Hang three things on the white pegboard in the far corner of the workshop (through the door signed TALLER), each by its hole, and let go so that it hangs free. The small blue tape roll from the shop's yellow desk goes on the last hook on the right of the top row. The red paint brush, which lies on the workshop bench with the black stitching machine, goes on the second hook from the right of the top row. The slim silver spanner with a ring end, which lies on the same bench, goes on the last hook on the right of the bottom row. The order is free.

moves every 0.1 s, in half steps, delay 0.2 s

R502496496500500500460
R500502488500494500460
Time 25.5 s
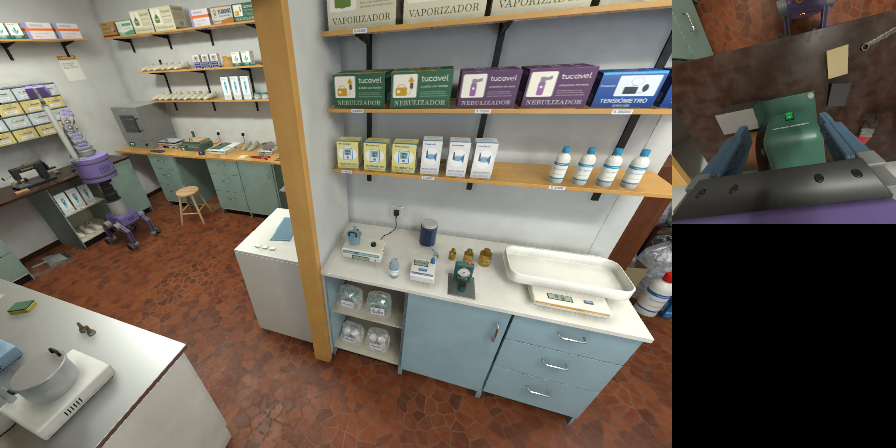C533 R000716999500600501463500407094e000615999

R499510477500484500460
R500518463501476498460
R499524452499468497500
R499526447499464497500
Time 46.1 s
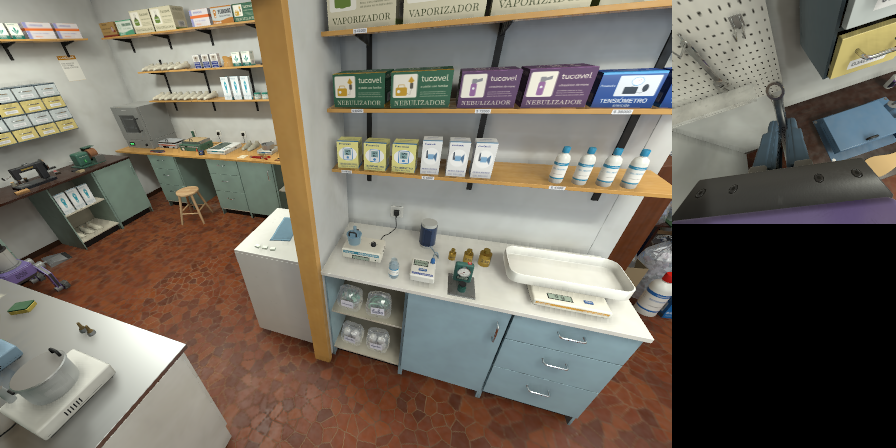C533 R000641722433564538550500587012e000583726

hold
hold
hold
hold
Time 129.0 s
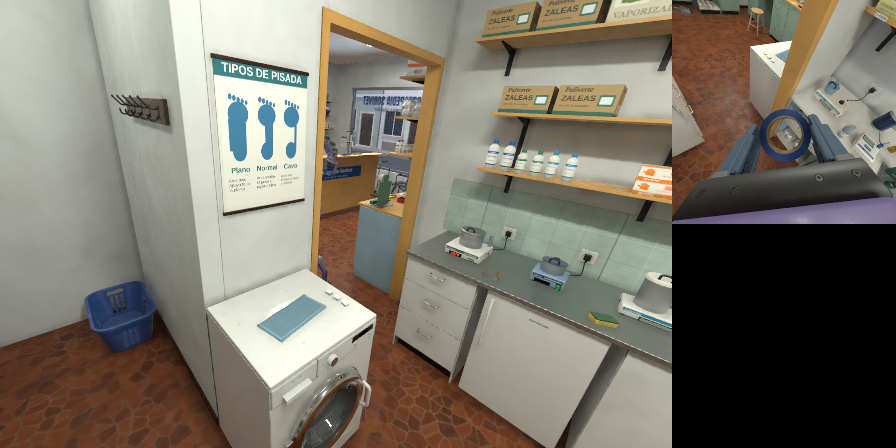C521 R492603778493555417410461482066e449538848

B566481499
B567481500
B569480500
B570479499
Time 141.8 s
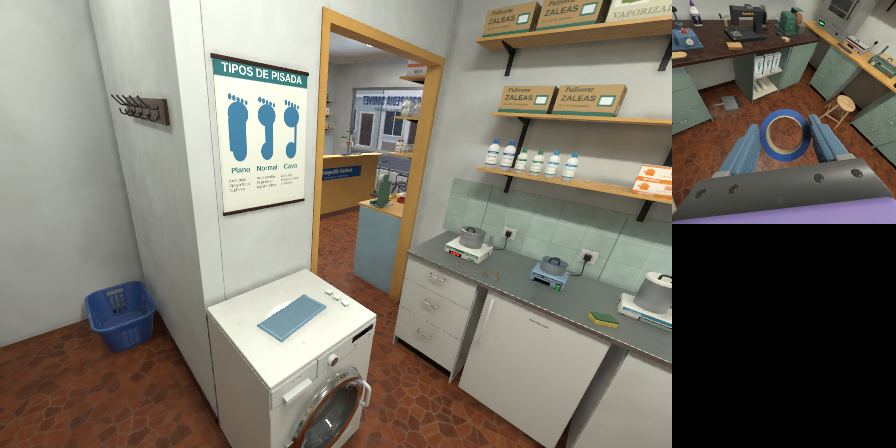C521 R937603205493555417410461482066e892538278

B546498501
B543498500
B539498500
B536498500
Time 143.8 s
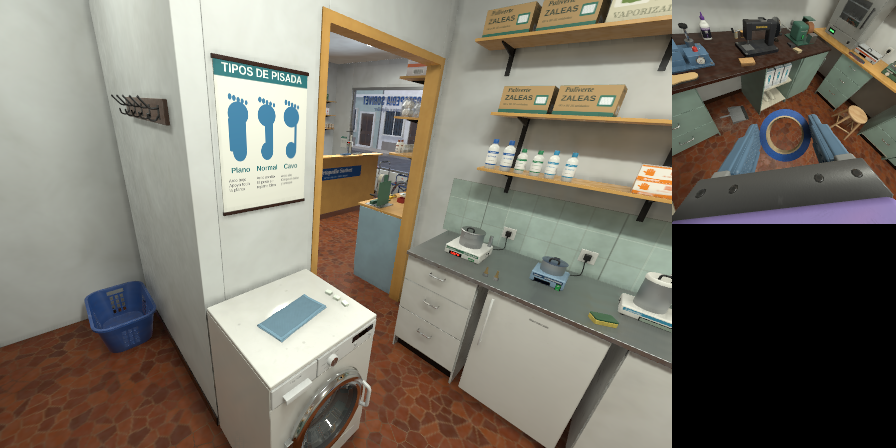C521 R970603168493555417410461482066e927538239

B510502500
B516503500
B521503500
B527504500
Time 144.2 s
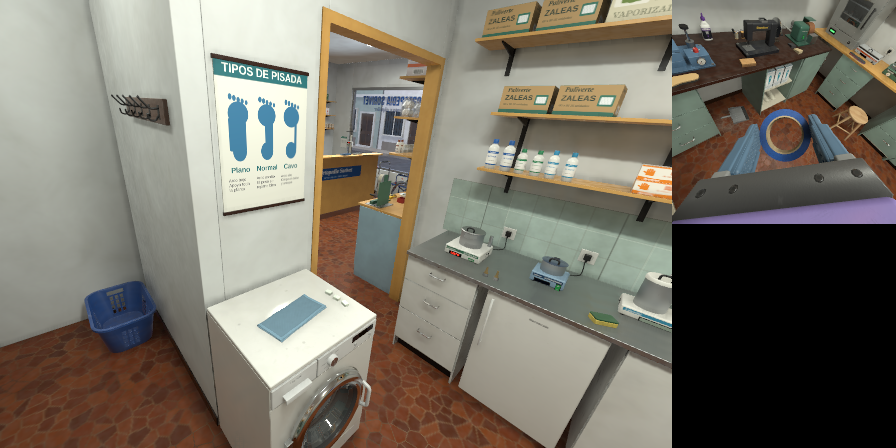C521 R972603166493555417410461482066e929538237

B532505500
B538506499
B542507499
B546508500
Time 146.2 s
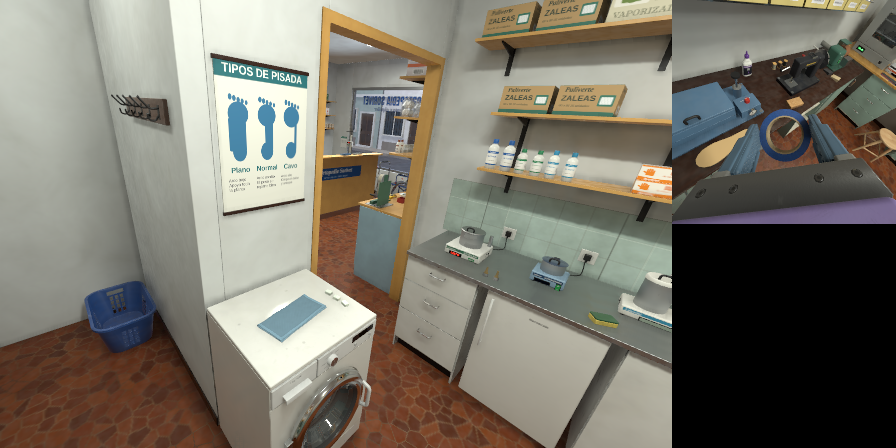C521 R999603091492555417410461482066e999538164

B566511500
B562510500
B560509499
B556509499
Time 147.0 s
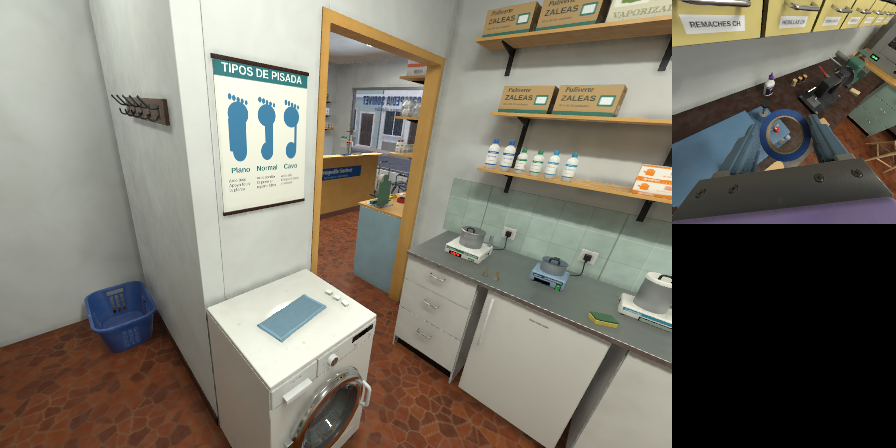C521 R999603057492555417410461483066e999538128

B533505500
B528504499
B524504499
B518503500
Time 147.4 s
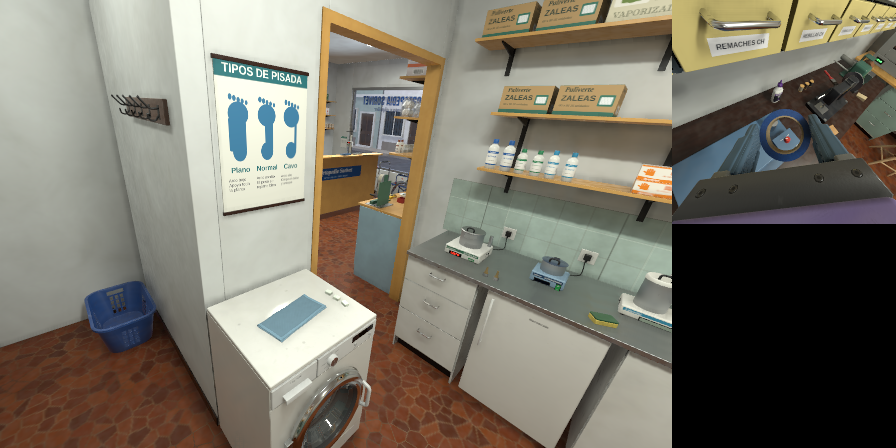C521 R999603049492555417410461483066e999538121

B512502500
B507501500
hold
hold
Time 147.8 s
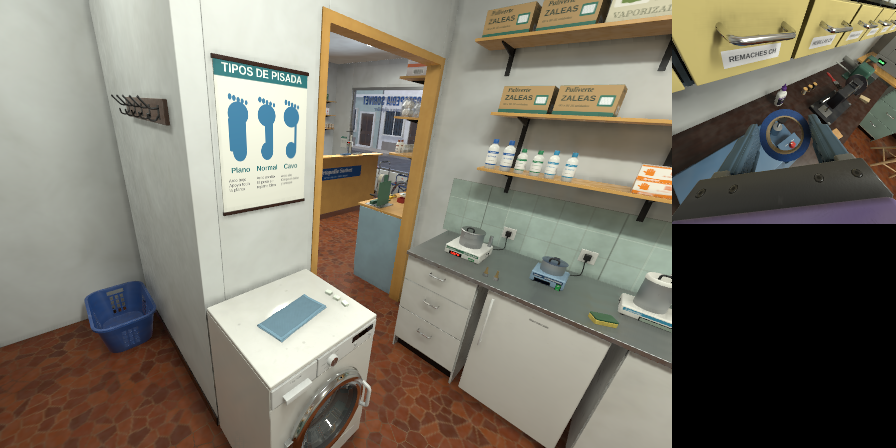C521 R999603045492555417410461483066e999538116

hold
hold
hold
hold
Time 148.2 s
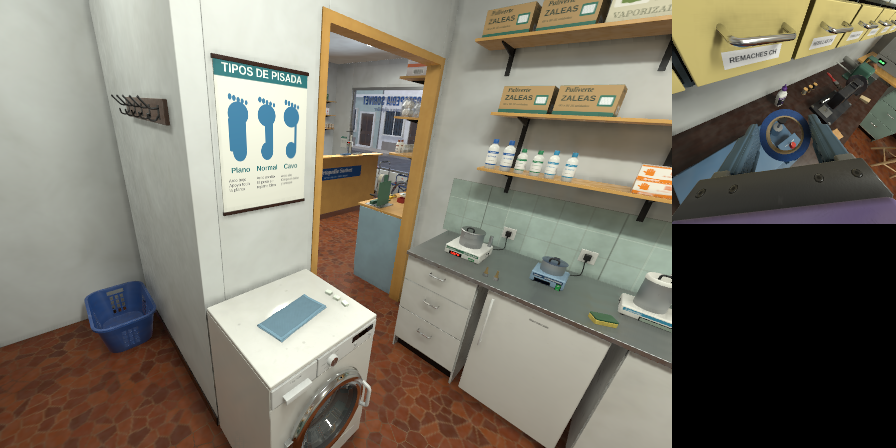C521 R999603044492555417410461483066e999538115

R517484515497496495500
R540468529492492491500
R557454542488488489500
R570446551487486487500e512488530
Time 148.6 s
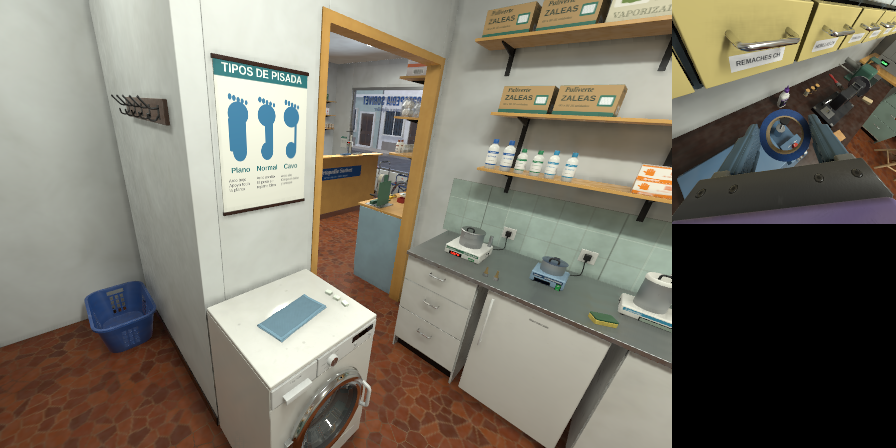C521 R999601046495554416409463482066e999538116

R572442554486484485500e512488530
R571442557485484483500e513486536
R568442556486484485500e514486538
R563444555488484484500e513488536
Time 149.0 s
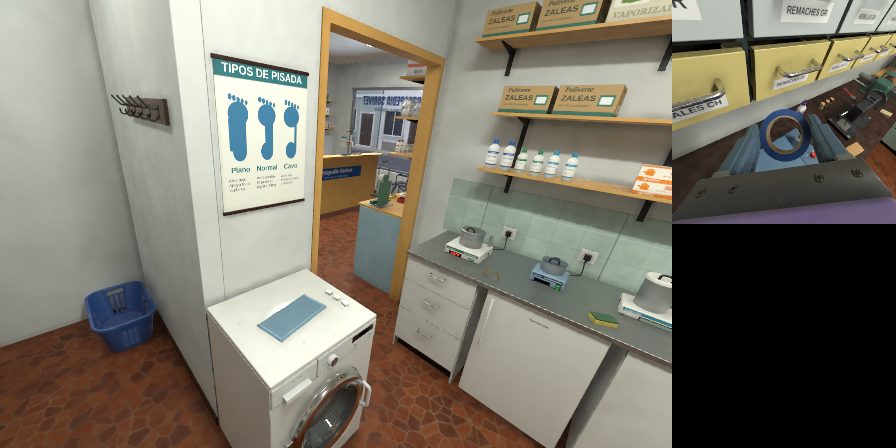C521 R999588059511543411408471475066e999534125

R559444553488484484500e512488537
R556446552486486485500e514490538
R555446550486486485500
R554446549489486486500
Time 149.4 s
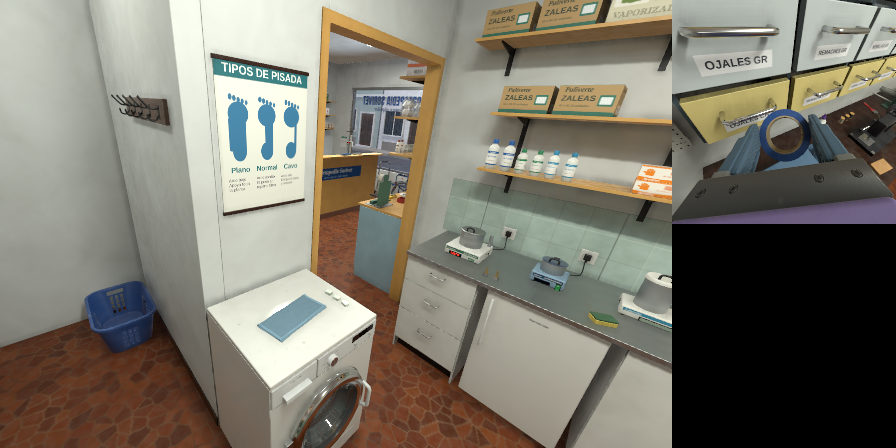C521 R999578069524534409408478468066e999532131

R552448545489488486500
R551448544487488487500e520494535
R551450539487488487500e518496529
R547450534489488486500e519498530
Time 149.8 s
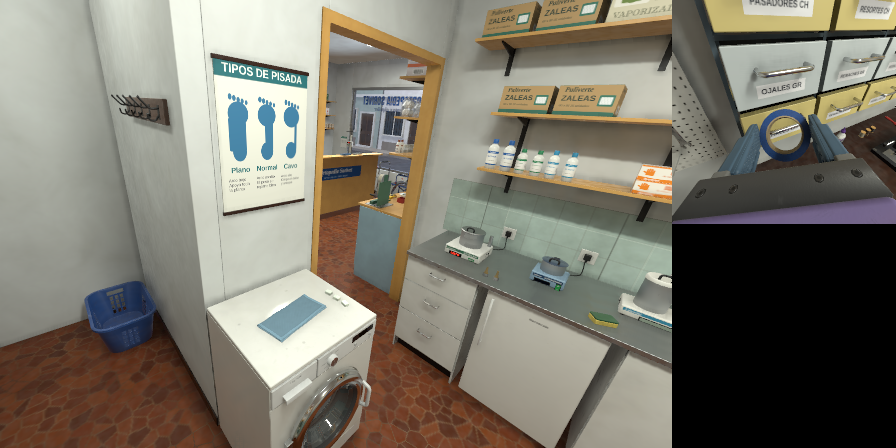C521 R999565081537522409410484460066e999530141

R551450532489488486500e522498531
R554444530486488485500e527498532
R561440530485488483500e535500533
R570434529485486483500e541502531
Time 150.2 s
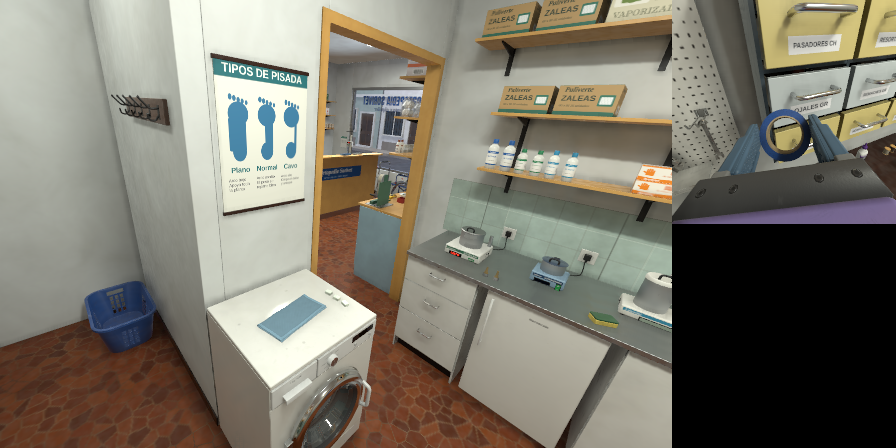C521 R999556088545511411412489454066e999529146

R575430526482486483500e547506530
R576424523480486479500e552508526
R578426522480486479500e556510522
R577428520481486481500
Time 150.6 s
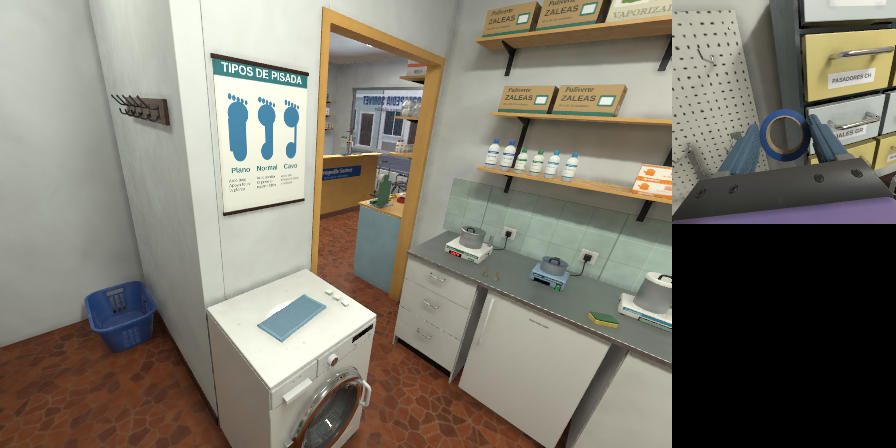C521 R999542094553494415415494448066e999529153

R576424516480486479500
R578426512480486479500
R581426508480484479500
R579434502478486481500
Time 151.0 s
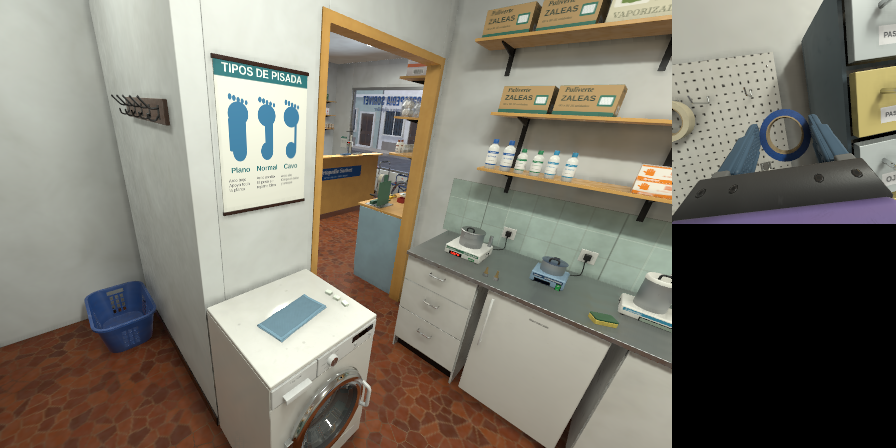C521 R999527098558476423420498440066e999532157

R572442495480486479500
R565456487483488485500e568526465
R544466484486492490500
R528478485490494492500
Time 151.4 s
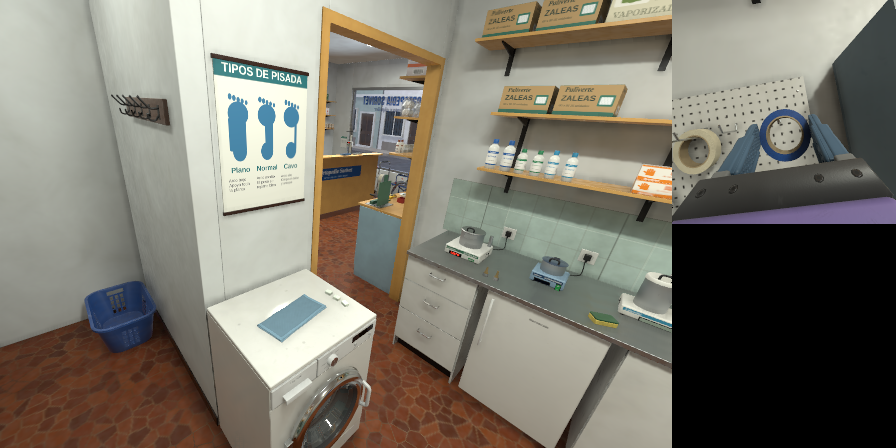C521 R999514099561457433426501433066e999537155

R513482487493496493500
R505490492
R500496496
hold
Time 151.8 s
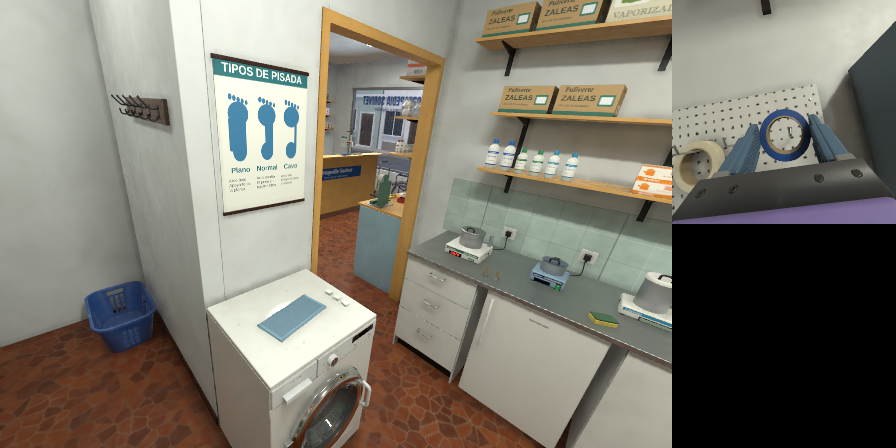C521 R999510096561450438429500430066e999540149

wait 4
R494498499
hold
hold
hold
R503496489
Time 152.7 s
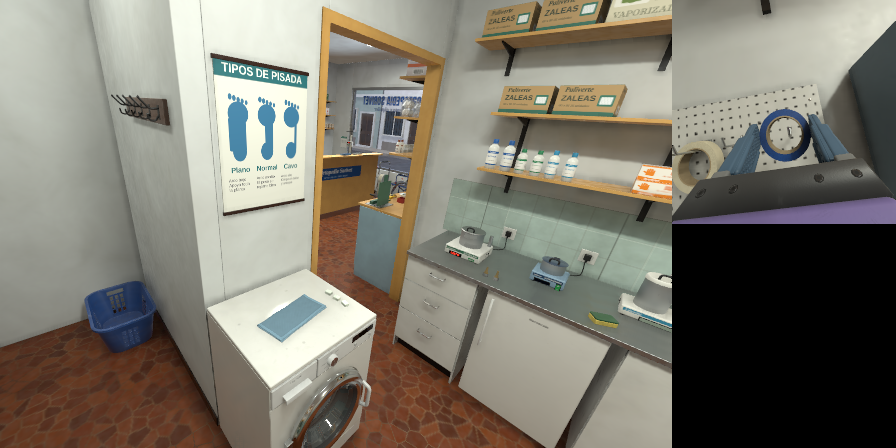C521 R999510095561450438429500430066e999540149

R512496478500498500500
R520498468
R524496466
R525496468
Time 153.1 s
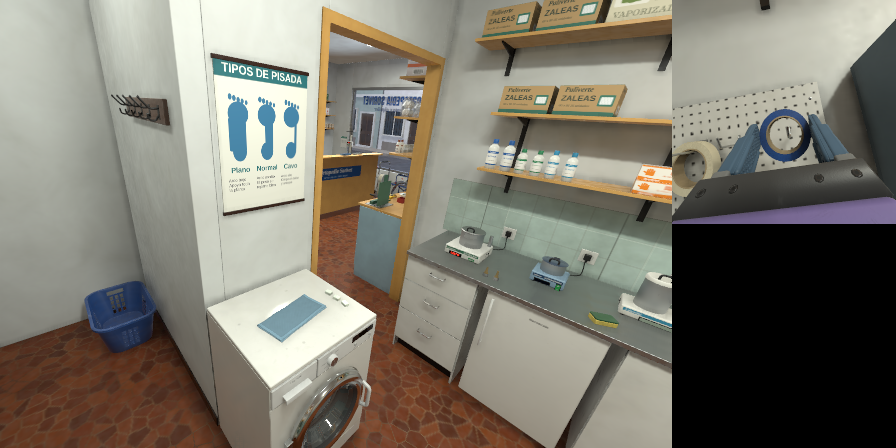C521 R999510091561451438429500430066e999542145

R525500468500500500500
R524502471
R520502476
R513512480
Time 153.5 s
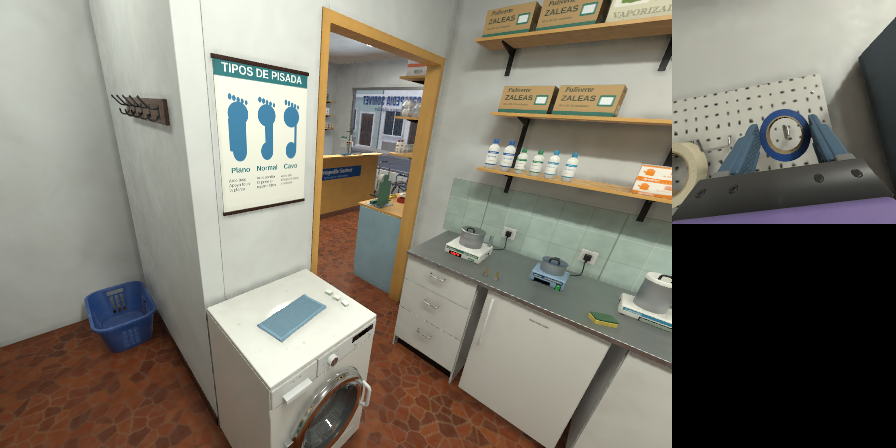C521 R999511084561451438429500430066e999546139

R509520487
R503520493
R498516497
R496510498
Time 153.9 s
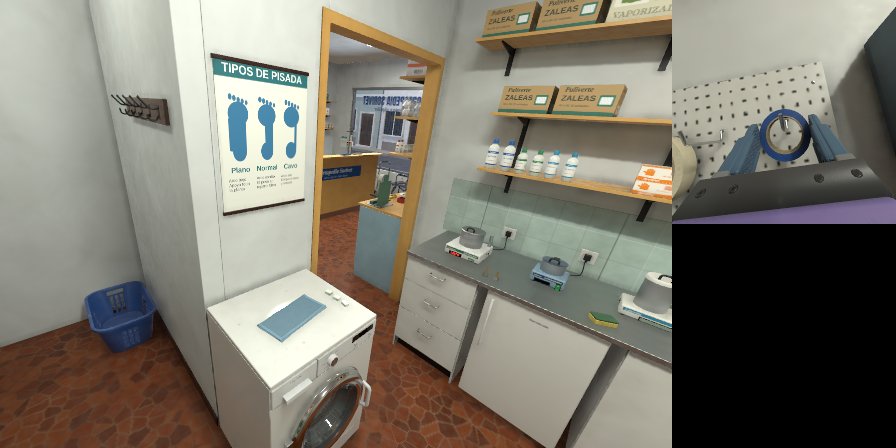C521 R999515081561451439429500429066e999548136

R496504500
R496500500
hold
hold
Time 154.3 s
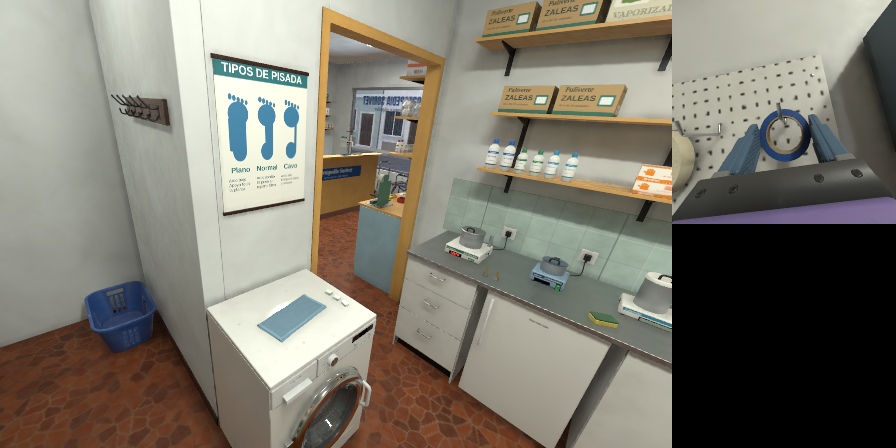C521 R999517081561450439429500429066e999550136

R496498500500500500522
hold
hold
hold
hold
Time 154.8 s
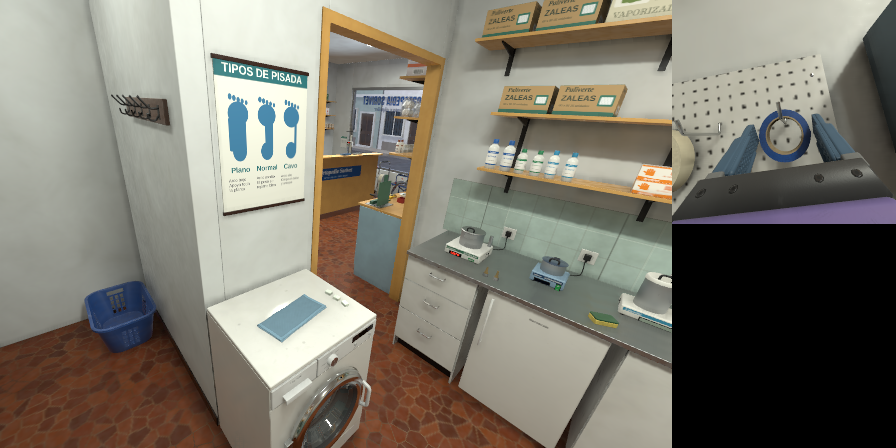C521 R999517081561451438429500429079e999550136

hold
R490496506
R481496514
R465496531
R450496545e461476539
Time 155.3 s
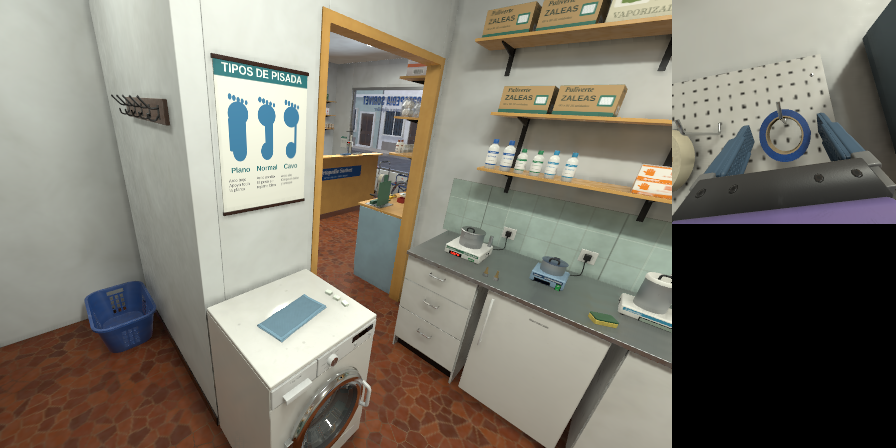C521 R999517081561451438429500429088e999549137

R436492559e446470550
R426496570e438472560
R421494573e433474566
R420494576e433478566
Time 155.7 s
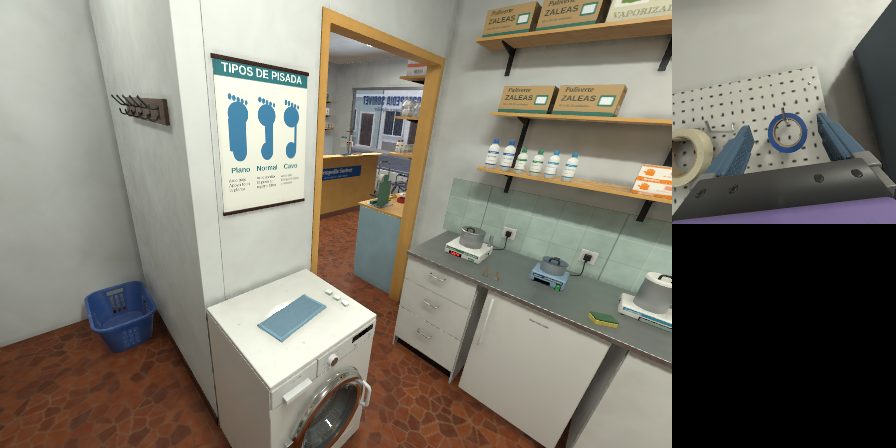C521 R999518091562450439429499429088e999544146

R420494576e430482565
R420496576e431484560
R427494567e435482539
R441496556e448486526
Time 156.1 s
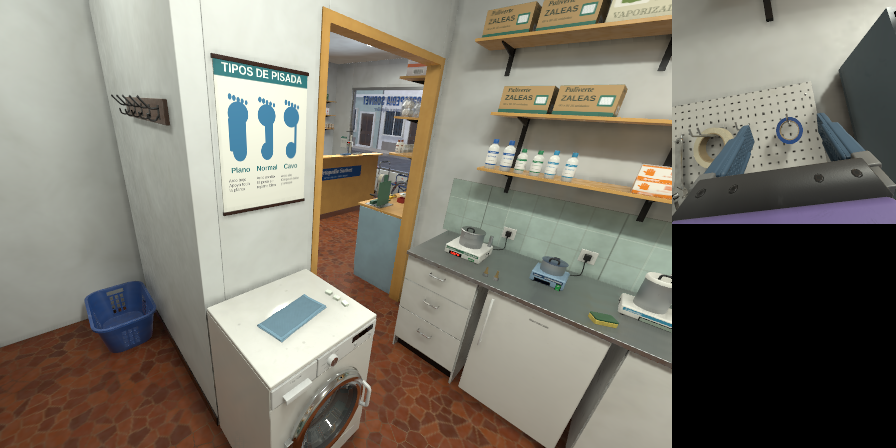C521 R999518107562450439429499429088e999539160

R461496536e470492519
R482498516
hold
hold
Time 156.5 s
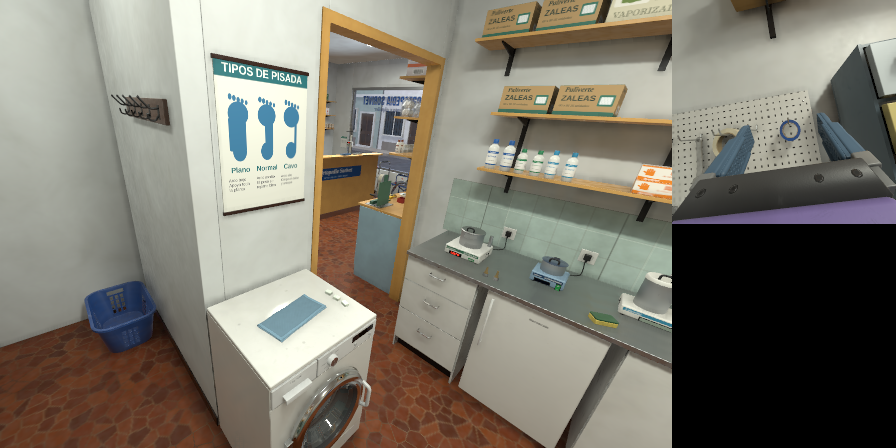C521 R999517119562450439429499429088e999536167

hold
hold
hold
B500498500
B500494500
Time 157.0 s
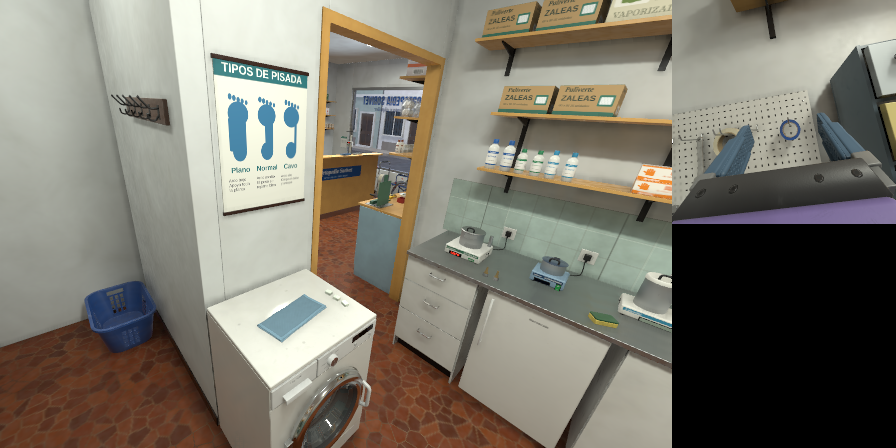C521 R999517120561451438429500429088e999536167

B499489500
B498484500
B498479500
B498475500
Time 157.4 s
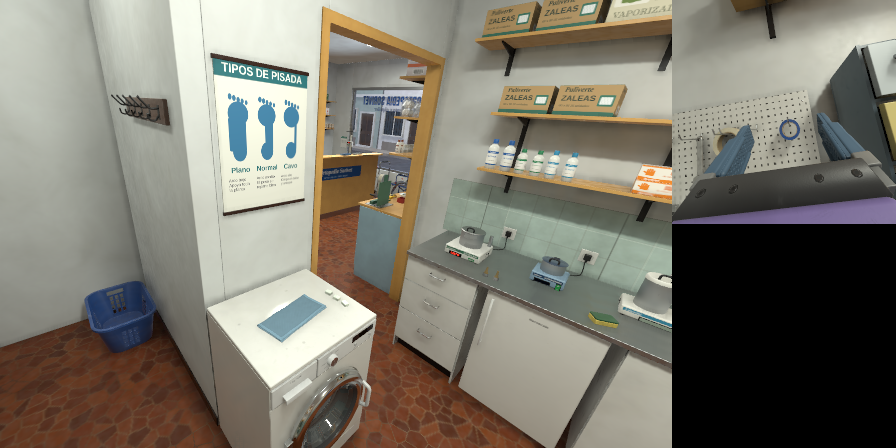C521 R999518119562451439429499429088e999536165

B497471500
B496467500
B496464500
B496460500
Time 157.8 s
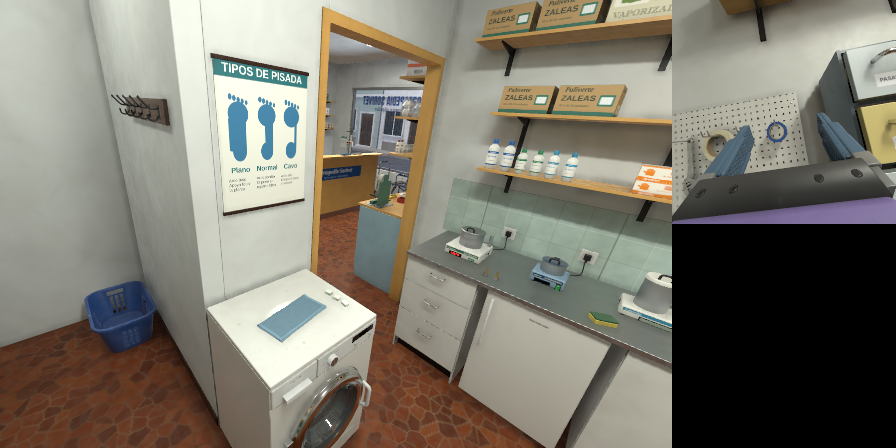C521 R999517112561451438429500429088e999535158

B496456500
B495452500
B495449500
B495446500
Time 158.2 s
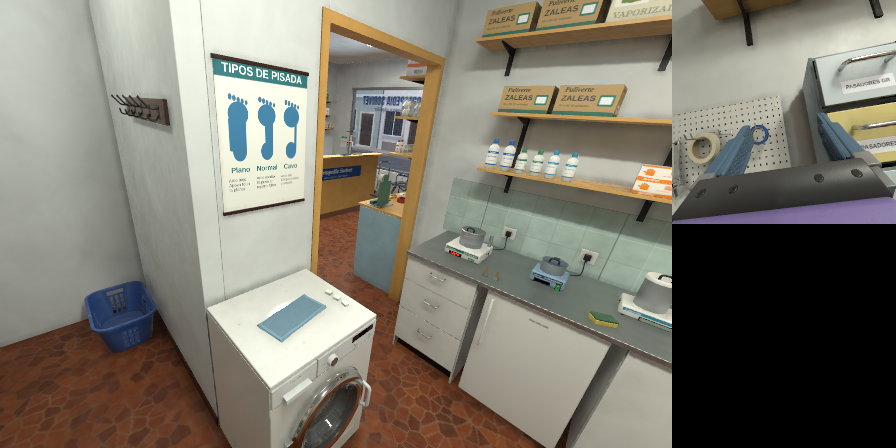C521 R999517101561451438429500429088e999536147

B494443501
B494440501
B494437500
B494435500
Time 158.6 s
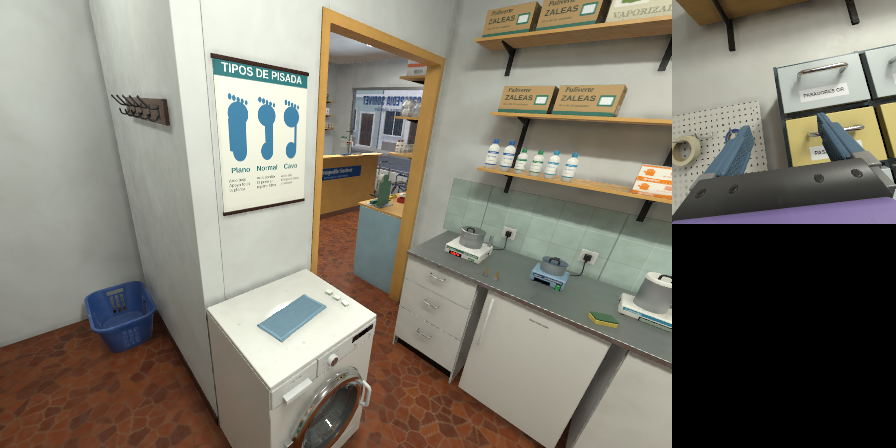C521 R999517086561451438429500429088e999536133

B493433500
B493431500
B493430500
B493428500
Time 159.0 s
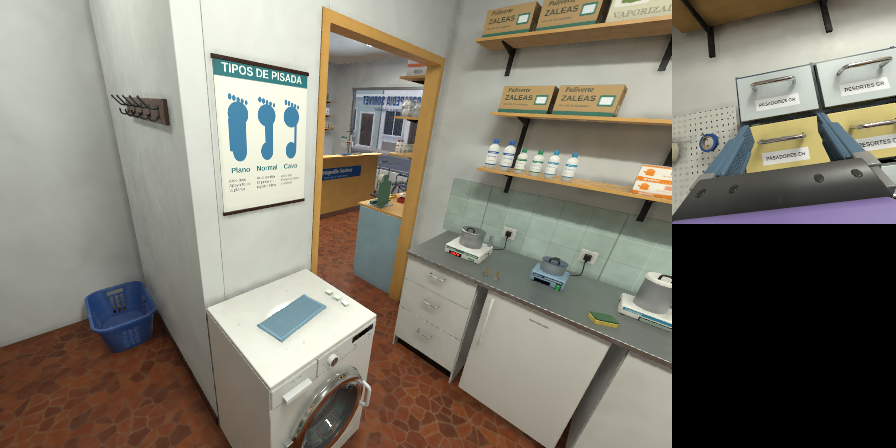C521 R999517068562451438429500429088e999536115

B493427500
B493426501
B492425501
B492426500
